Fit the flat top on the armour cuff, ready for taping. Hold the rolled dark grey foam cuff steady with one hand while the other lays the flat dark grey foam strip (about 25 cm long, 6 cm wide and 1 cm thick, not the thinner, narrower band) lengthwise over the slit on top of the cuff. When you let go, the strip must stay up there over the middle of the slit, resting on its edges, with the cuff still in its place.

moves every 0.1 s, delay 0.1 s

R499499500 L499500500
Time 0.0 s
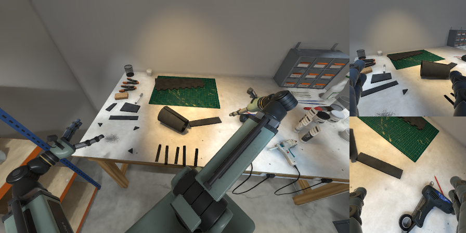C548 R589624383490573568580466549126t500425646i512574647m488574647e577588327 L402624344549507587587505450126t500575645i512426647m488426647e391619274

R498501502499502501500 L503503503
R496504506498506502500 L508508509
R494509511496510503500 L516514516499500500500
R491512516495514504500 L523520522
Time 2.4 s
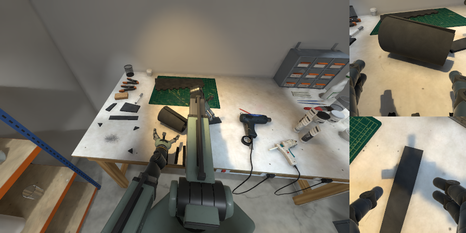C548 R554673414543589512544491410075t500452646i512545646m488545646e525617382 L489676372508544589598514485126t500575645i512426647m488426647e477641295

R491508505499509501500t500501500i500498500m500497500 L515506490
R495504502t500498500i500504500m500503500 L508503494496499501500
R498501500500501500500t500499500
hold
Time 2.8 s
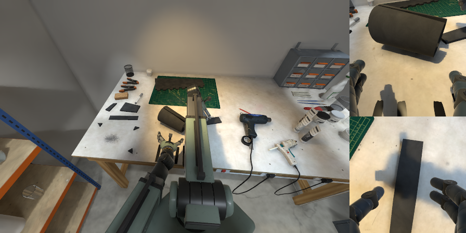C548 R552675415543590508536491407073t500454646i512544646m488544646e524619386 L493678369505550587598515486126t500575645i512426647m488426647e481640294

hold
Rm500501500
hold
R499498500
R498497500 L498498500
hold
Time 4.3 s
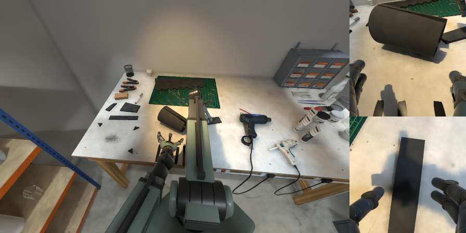C548 R556684416543590508536491407074t500454645i512545646m488545646e528626387 L493677370505550586598515485126t500575645i512426647m488426647e481639294

R507523500
R503518500
R501512500
R500506500
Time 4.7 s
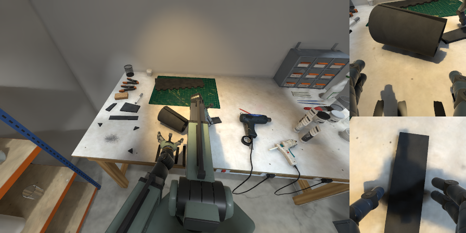C548 R558691417543590508536491407073t500454645i512545646m488545646e529632387 L492677370505550586598515485126t500575645i512426647m488426647e481639294

hold
R500502499
hold
hold
Rt500501500i500499500m500499500 L499499500t500495500i500505500m500505500
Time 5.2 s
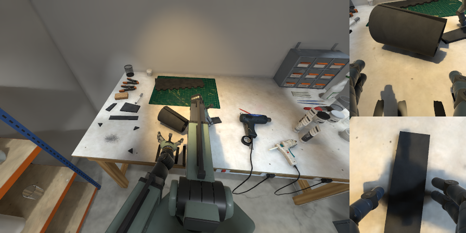C547 R559689416543590508534492406074t500454645i512545646m488545646e529630386 L492676370507550586597515484126t500574646i512427647m488427647e479638295

R499501500t500505500i500496500m500496500
Rt500509500i500494500m500494500 Lt500495500i500505500m500505500
Rt500510500i500493500m500493500 Lt500496500i500504500m500504500
Rt500510500i500494500m500494500 Lt500499500i500501500m500501500
Rt500500501i500501500m500501500 Lt500496501i500504501m500504501
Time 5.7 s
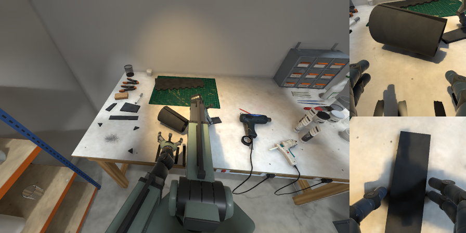C548 R558691417543590509536492407060t500461645i512538646m488538646e529632387 L492677370505550586598515485118t500568646i512433647m488433647e481639294

R500501499499500500500 Lt500500501i500501500m500501500
Rt500496500 Lt500496501i500504501m500504501
Rt500496500 Lt500500499i500499500m500499500
Rt500496500 Lt500496500i500502500m500502500
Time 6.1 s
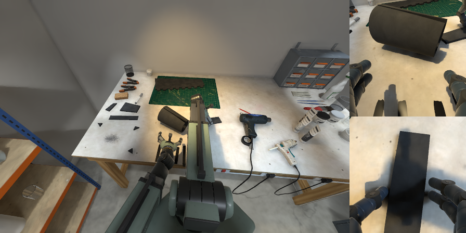C547 R559689416543590508534492406063t500460645i512540646m488540646e529630386 L492675370507550586597515484113t500566646i512435648m488435648e479637295

Rt500506500i500493500m500493500 Lt500500499i500500499m500500499
Rt500512500i500488500m500488500 Lt500496501i500504500m500504500
Ri500488500m500488500 Lt500502499i500498499m500498499
R500501499t500501500i500499500m500499500
Rt500502499i500500499m500498499
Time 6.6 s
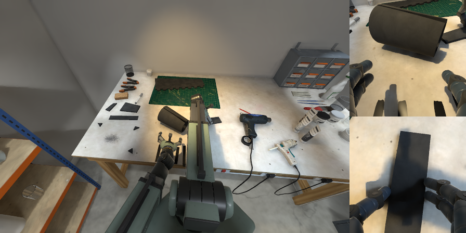C548 R558691417543590509536492407050t500465646i512530647m488533647e530632387 L492677370505550586598515485111t500564646i512437647m488437647e481639295

Rt500506499i500499499m500495499
R501500499 L500500501t500501500
R504496499t500509499i500496500m500493499 L503502507500499500500
R509490499499499500500i500496500 L507505515500498500500
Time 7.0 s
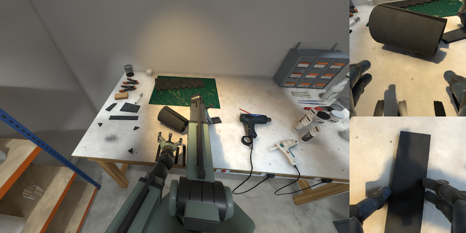C548 R559691417543590509536492407049t500466645i512530646m488533646e530632387 L493677370505550586598515485115t500567645i512435646m488435646e481640295

R514483499500495500500m500491499 L512508523500496500500
R516478498500491500500t500507499i500497500 L514510528500495500500
R514472498501485499500m500490499 L515510529500495499500
R510467497501481499500t500507499i500498500 L514510528500495499500
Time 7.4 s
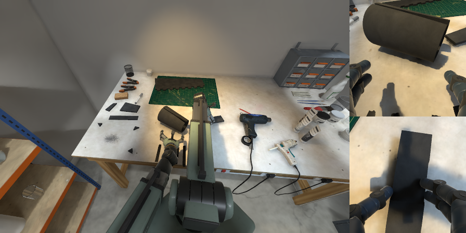C548 R563686416542590511542492410044t500468645i512526646m488533647e534627384 L497680378501550587598515490115t500567645i512435646m488435646e487643304

R502462497502478499500 L513509525500496500500
R494460496502477499500t500507499i500498500m500490498 L510508522500497500500
R487460497502476499500 L508506517500497500500
R482463497502476500500 L506504513
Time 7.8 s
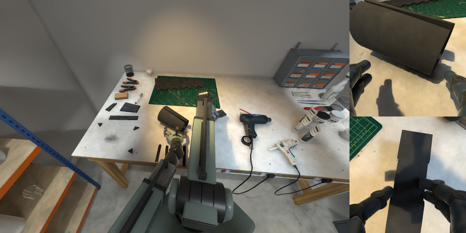C548 R564674416538589524563493423041t500470645i512524646m488532647e536617375 L501684386497550586599515494115t500567645i512435646m488435646e493646312

R477468497502477500500t500507499i500499500m500489498 L504502508
R472475496502477500500
R468482496501477499500
R466489496501477499500
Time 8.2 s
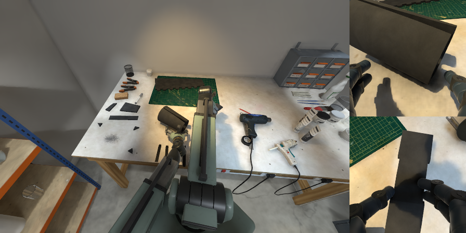C548 R556663415530589535582494443039t500471645i512523646m488531647e532610368 L502685389496550586599515496115t500567645i512435646m488435646e495647315

R466493497502477500500t500507499i500498500
R466495497502477500500
R467496497502477500500t500504499i500501500m500492499
R468496497502476500500t500502499i500503500m500493499
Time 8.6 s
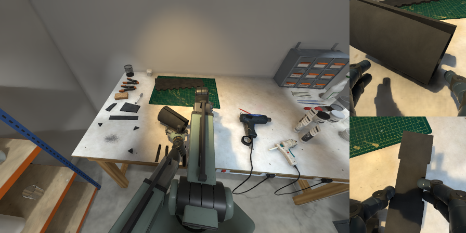C548 R544661414520588544595494468037t500472645i512522646m488530647e528609362 L502685389496550586599515496115t500567645i512435646m488435646e495647315

R469496497502476500500
R469496498501476500500m500494499
R469496498501477500500m500495499
R469496498501477500500t500504499
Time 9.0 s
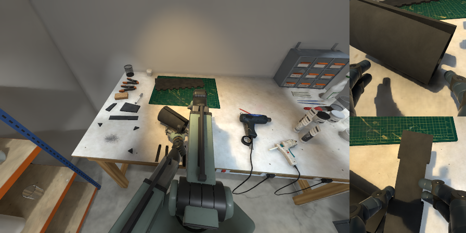C548 R534660413507587549600494496039t500471645i512525646m488529647e526609358 L502685389496550586599515496115t500567645i512435646m488435646e495647315

R470496497502477500500t500505499i500499500m500494499
R470496497502477500500i500498500m500493499
R471496498502477500500t500506499
R471496498502477500500t500506499i500498500m500492498
